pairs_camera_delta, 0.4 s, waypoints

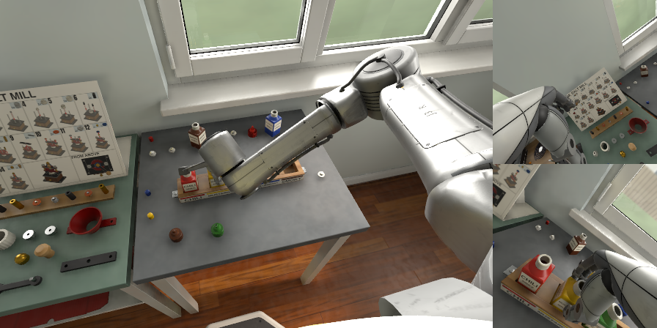R -92 25 726, 0 63 78, -22 -76 61, 42, tips 13 19 134, 26 78 135, 7 78 136, -11 46 60. L -588 -35 250, 0 63 78, 23 76 -61, 104, tips 9 10 133, 25 -112 135, 7 -113 135, -11 -113 131. Base. Head -13 51. Camera 656, 0 -63 -78

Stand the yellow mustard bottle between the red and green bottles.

R: position x=+3 y=-59 z=-68 rotation rx=-0.4 ry=+0.5 rz=+0.9 grip=+16 thumb thumb_x=-1 thumb_y=-6 thumb_z=+0 index index_x=+0 index_y=+9 index_z=+0 middle middle_x=+0 middle_y=+9 middle_z=+0 ring ring_x=+0 ring_y=-1 ring_z=+6 | L: position x=+0 y=+0 z=-1 | base forward=+0 left=+0 turn_left=+0.0
